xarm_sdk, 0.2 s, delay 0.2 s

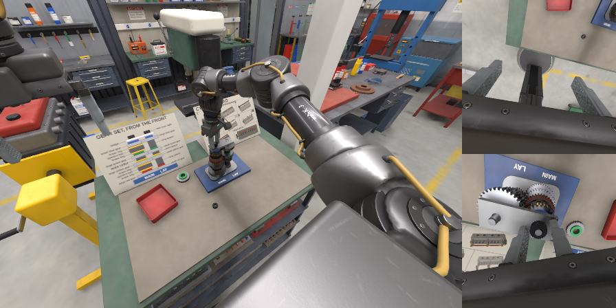R 652 -330 233, 0 0 -100, -44 90 0, 34. L 454 56 555, 0 0 -100, 0 -100 0, 110. Base. Head -35 43. Camera 118 -48 724, 60 -42 -68, -57 -82 0
right.set_servo_cartesian([651.8, -329.7, 233.4, -179.8, 0.0, -154.0])
right.set_gripper_position(262)
left.set_servo_cartesian([454.2, 56.1, 554.9, -180.0, 0.0, 0.0])
left.set_gripper_position(850)
base.move(0.0, 0.0, 0.0)
head.move(-35.0, 42.9)

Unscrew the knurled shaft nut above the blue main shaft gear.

right.set_servo_cartesian([651.8, -330.5, 233.9, -179.8, 0.1, -211.8])
left.set_servo_cartesian([454.0, 55.9, 554.7, -180.0, 0.0, 0.0])
